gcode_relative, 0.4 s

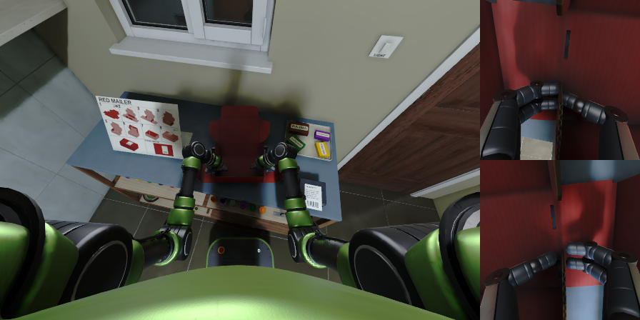R 516 -114 13, 14 0 -99, 0 -100 0, 12, tips 0 -13 128, 12 16 131, -12 15 130. L 501 127 8, 6 0 -100, 0 -100 0, 0, tips 0 7 128, 12 -8 131, -12 -8 129. Base. Camera 99 0 833, 50 0 -87, 1 -100 0

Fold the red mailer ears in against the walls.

T1 G91 G1 X42.2 Y-1.7 Z21.2 A0.3 B-12.4 C0.0 S26.2
T1 M100 (thumb) 0.0 -2.5 0.5
T1 M100 (middle) 0.0 1.6 0.0
